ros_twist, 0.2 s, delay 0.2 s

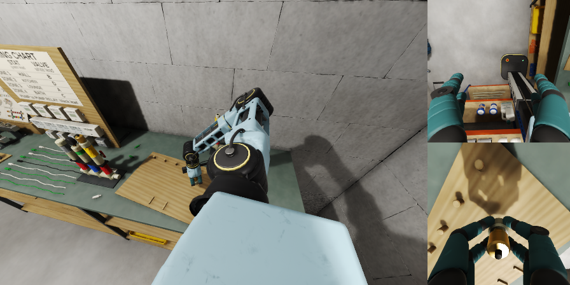R 277 -455 62, 0 0 -100, -56 83 0, 12, tips 19 -14 130, 19 14 130, -19 13 131, -19 -13 131. L 291 259 446, 0 0 -100, 0 -100 0, 112, tips 19 66 131, 19 -66 131, -19 -66 131, -19 66 131. Base. Head -74 43. Camera 74 -81 716, 20 -71 -68, -96 -27 0

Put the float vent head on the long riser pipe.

right_twist: {linear: {x: 0.000, y: 0.000, z: 0.000}, angular: {x: 0.00, y: 0.00, z: 0.00}}
right_gripper: {position: 0.000}
right_thumb: {thumb_x: 0.000, thumb_y: 0.005, thumb_z: 0.000}
right_index: {index_x: 0.000, index_y: -0.005, index_z: 0.000}
right_middle: {middle_x: 0.000, middle_y: -0.010, middle_z: 0.000}
right_ring: {ring_x: 0.000, ring_y: 0.010, ring_z: -0.005}
left_twist: {linear: {x: 0.002, y: 0.000, z: 0.000}, angular: {x: 0.00, y: 0.00, z: 0.00}}
left_gripper: {position: 0.112}
left_thumb: {thumb_x: 0.000, thumb_y: 0.000, thumb_z: 0.000}
left_index: {index_x: 0.000, index_y: 0.000, index_z: 0.000}
left_middle: {middle_x: 0.000, middle_y: 0.000, middle_z: 0.000}
left_ring: {ring_x: 0.000, ring_y: 0.000, ring_z: 0.000}
cmd_vel: {linear: {x: 0.000, y: 0.000}, angular: {z: 0.00}}
head: {pan: 0.00, tilt: 0.00}
